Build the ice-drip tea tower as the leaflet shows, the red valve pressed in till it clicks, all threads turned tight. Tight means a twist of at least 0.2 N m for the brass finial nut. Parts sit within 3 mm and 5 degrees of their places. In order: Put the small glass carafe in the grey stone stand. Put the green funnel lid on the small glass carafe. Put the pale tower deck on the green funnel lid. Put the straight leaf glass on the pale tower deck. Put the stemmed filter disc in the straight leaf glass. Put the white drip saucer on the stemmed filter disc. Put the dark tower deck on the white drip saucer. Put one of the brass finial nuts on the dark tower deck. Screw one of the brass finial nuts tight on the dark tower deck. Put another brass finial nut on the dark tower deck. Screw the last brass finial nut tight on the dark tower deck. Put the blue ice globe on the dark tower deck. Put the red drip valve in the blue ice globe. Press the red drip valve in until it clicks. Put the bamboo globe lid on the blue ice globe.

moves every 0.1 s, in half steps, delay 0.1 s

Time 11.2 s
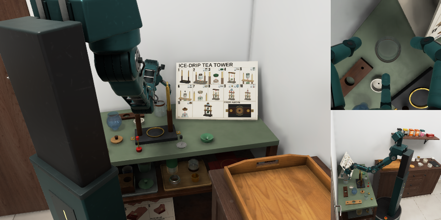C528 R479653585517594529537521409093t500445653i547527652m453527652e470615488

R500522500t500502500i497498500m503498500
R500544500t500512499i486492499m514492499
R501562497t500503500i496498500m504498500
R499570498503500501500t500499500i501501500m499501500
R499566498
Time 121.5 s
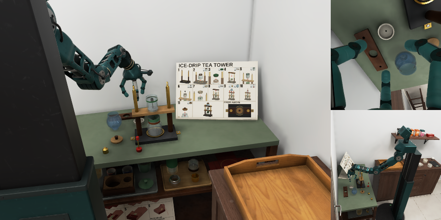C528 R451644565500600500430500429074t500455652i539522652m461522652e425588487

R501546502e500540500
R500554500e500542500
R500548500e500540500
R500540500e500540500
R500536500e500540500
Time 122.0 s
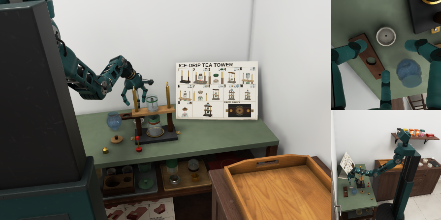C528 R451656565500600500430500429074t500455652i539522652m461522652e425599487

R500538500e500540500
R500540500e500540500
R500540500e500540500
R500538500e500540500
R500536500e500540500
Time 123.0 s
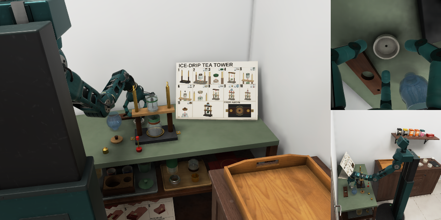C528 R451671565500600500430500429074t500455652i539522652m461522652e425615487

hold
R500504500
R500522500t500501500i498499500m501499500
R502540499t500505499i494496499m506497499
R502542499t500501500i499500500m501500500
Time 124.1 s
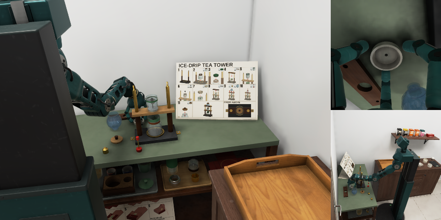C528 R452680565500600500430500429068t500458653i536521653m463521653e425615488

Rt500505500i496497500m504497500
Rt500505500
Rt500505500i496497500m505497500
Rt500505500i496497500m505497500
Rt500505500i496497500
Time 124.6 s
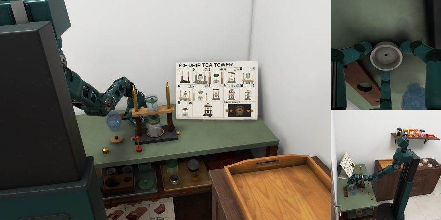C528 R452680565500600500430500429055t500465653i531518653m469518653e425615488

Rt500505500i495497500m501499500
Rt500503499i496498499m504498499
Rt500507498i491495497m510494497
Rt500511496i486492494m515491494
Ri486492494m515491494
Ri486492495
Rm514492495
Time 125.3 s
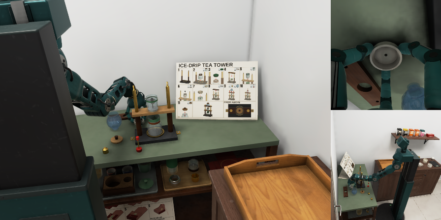C528 R452680565500600500430500429050t500467652i529517652m471517652e425615488

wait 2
R500484500
R501464497
R506440492500502500500
R511422483
R517410477498504501500
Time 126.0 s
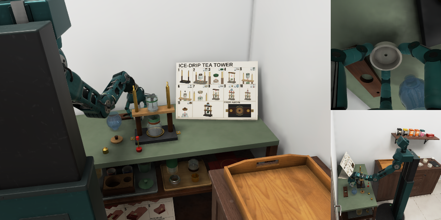C528 R453668563500600501429501430050t500467652i529517652m471517652e426616486

R522406471498506501500
R524404471500506500500
R525406468498506501500
R527406467498506501500
R527404467498508501500
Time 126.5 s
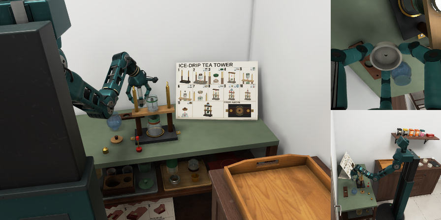C528 R459643555500600501425501434050t500467652i529517652m471517652e429615486

R528406465498508501500
R530410460498506501500
R537420449497506499500
R542434439497506499500
R545458434500506500500
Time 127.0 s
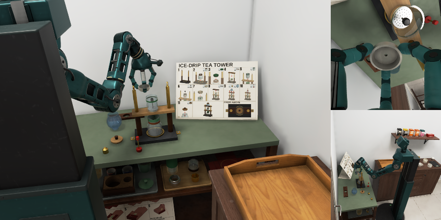C528 R468620542501600500421501439050t500467652i529517652m471517652e437610489

R541484437
R528514458498502501500
R513530483
R504524494
hold
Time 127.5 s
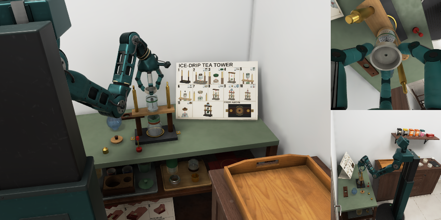C528 R474622532500600500420500440050t500467652i529517652m471517652e440614483

hold
R500500500
R500502500
R500512500
R499520498
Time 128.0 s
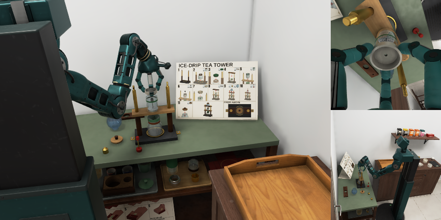C528 R475624532500600500420500440050t500467652i529517652m471517652e440615482

R499520498
R500516500
R500514500
R500512500
hold
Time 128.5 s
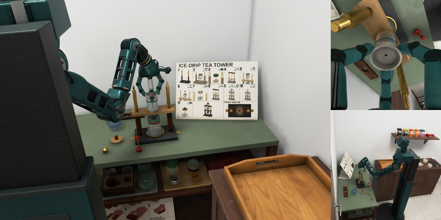C528 R475628532500600500420500440050t500467652i529517652m471517652e439617480

hold
Rt500508498i490495497m511493497
R500502500t500503499i496498499m504498499
Rt500499500i501500500m499500500
Rt500499500m499501500
Rt500498500i501501500m499501500
Rt500498500i502501500m498501500
Rt500496500i503502500m497502500
Rt500497500
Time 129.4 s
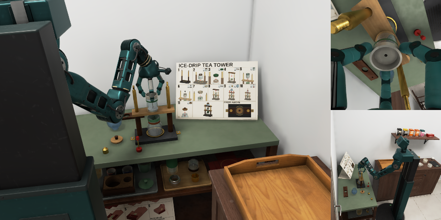C528 R475629532500600500420500440056t500464652i531518652m468518653e439618480

hold
hold
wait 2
R500496500i501500500
R500478500
R500462500
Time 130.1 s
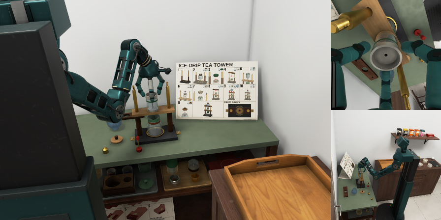C528 R475627532500600500420500440062t500461652i534519652m466520653e439617481

R500470500
hold
hold
hold
R485494522t500494500i505503500m495503500
R467488545504500499500t500489500i510506500m491505500
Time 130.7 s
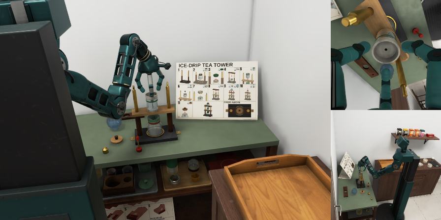C528 R474623533500600500420500440062t500461652i534520652m466520653e440614484

R450484564514500493500t500484500i514508500m486508500
R439482574526500489500t500485500i514508500m486508500
R435484580523500492500
R434488583510500499500t500495500
R435494586491500505500
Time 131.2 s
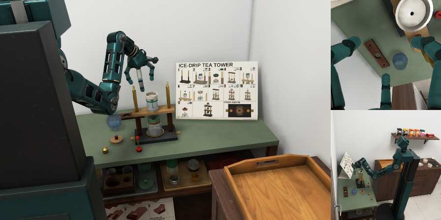C528 R460619552506599514420513441100t500442653i550529653m450529653e429611491

R435500586478500510500
R434506584479500507500
R431510581487498505500
R433512576
R440510572
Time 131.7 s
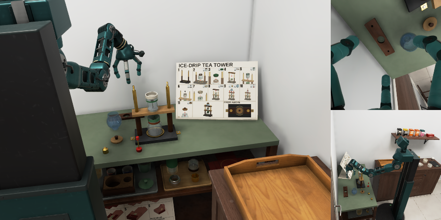C528 R441620575500600499420500440102t500441653i551530652m449530653e420589507

R453510559
R468508541
R485504522
hold
hold
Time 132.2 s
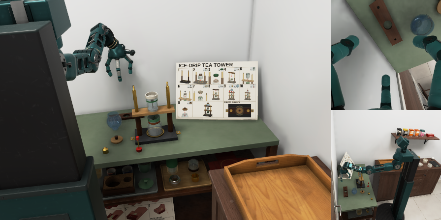C528 R432622586500600500420500440102t500441653i551530652m449530653e416578511

hold
hold
R500506500e500506500
R500516500e500516500
R500526500e500528500
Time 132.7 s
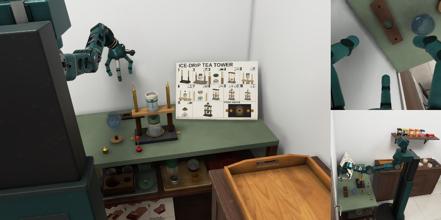C528 R432623586500600500420500440102t500441653i551530652m449530653e416580511

R500536500e500536500
R500544500e500540500
R500548500e499542498
R500544500e500540500
R500540500e500540500
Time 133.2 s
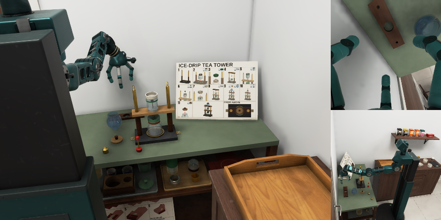C528 R432634586500600500420500440102t500441653i551530652m449530653e416590511

R500538500e500540500
R500540500e500540500
R500538500e500538500
R500536500e500538500
R500538500e500540500
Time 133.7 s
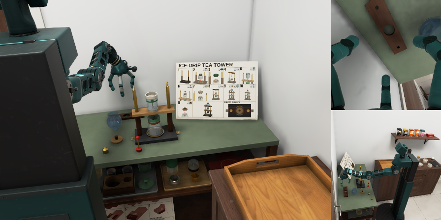C528 R432645586500600500420500440102t500441653i551530652m449530653e416601511

R500538500e500540500
R500540500e500540500
R500540500e500540500
R499542498e500540500
R499534498e500536500
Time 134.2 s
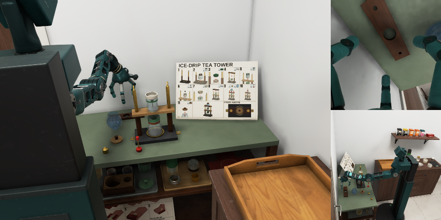C528 R432656586500600500420500440102t500441653i551530652m449530653e416612511

R500532500e500534500
R500534500e501534502
R500536500e500534500
R500534500e500532500
R500530500e500530500
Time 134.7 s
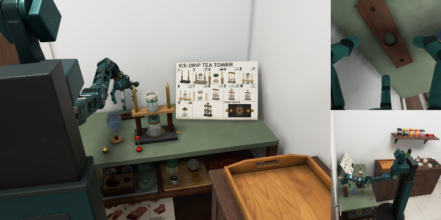C528 R432665586500600500420500440102t500441653i551530652m449530653e416621511

R500528500e501532502
R500526500e499534503
R500520500e499528503
R500510500
hold
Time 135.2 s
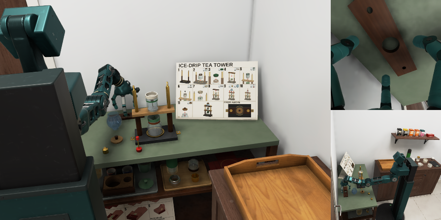C528 R432672586500600500420500440102t500441653i551530652m449530653e416628511

hold
hold
hold
R500522500500502500500t500502500i499499500m501499500
R500540500t500503500i497498500m503499500
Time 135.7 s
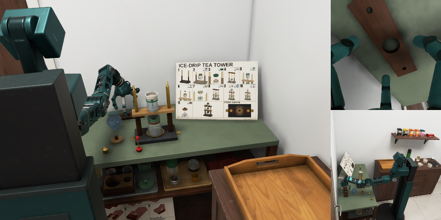C528 R432674586500600500420500440102t500441653i551530652m449530653e416629511

R498542501t500507500i492495500m508496500
R501532502t500499500i499499500m501500500
R500518500t500504500i494497500m506497500
Rt500498500i502501500m498501500
Ri502501500m498501500
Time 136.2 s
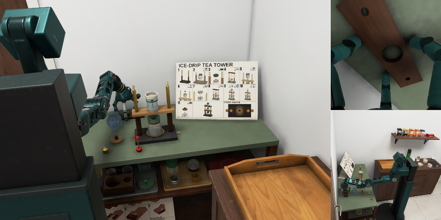C528 R432680586500600500420500440091t500445653i546527652m454527653e416631510

Ri504502500
Rt500503500i498499500m502499500
Rt500505500i496498500m504498500
hold
Rt500505500i496497500m504498500
Rt500505500i496497500m504498500
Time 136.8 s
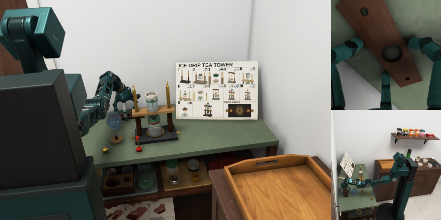C528 R432680586500600500420500440086t500449653i544526652m455526653e416631510

Rt500505500i496497500m504498500
Rt500505500i496497500m504498500
Rt500505500i496497500m504497500
Rt500505500i499500500m504497500
Rt500500499m504497500
Rt500499500m504497500
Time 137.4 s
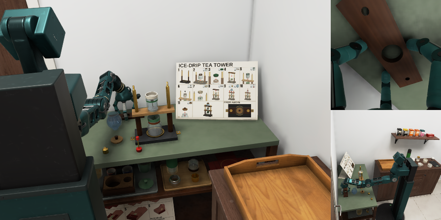C528 R432680586500600500420500440076t500455652i542524652m461523653e416631510

Rm505497500
hold
Rm505497500
Ri499500500
Rt500501500m501499500
Rt500507499i491495499m508495498
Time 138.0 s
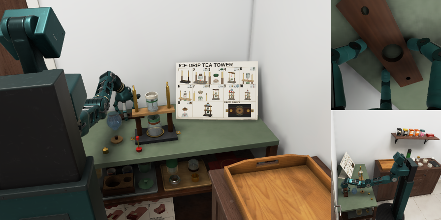C528 R432680586500600500420500440075t500455653i542524653m463521653e416631510

Rt500514497i483490497m516491495
Rt500517496i478487495m521488493
Rm517490494
Rt500510497
hold
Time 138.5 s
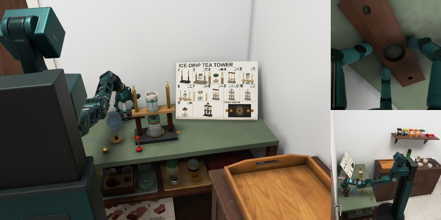C528 R432680586500600500420500440061t500466651i544525653m472516650e416631510

Rm511494496
hold
R500498500
R500492500e500490500
R501484502500500500500e500480500
R501476502e501474502
R500470500e500472500
R500462500e500464500
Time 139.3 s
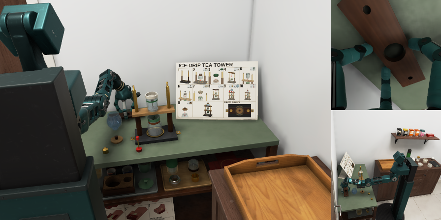C528 R432676587500600500420500440061t500466651i544525653m473516650e416625511

R499458498e500460500
R499454498e500458500
R500448500e500454500
R500448500e501454502
R500452500e500456500
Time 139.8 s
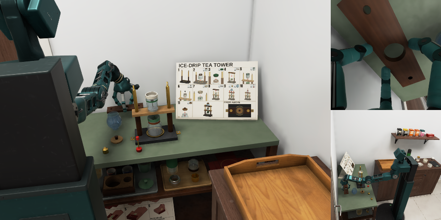C528 R432663586500600500420500440061t500466651i544525653m473516650e416614511

R500456500e500456500
R500458500e500456500
R500458500e500458500
R500458500e500458500
R500460500e500458500
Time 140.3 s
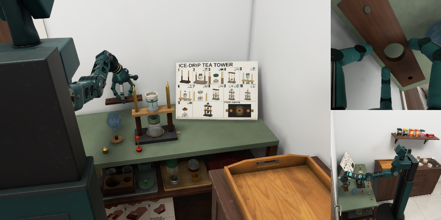C528 R432652586500600500420500440061t500466651i544525653m473516650e416602511

R500458500e500458500
R500460500e500460500
R500460500e500462500
R500462500e500462500
R500460500e500462500
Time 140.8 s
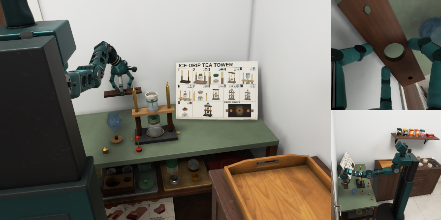C528 R432641586500600500420500440061t500466651i544525653m473516650e416591511

R499464498e500464500
R499460498e500460500
R500458500e500456500
R500458500e500456500
R500458500e500458500
